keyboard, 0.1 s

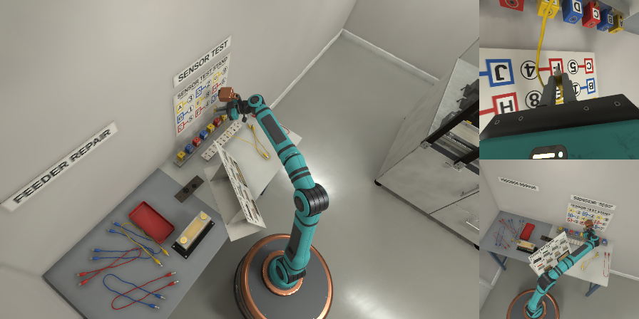R 43 1129 964, -89 45 6, -2 8 -100, 13. Camera 1339, 13 85 51, 99 -15 0

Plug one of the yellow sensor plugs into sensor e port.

> a2 f13 w1 k1 l1 x13
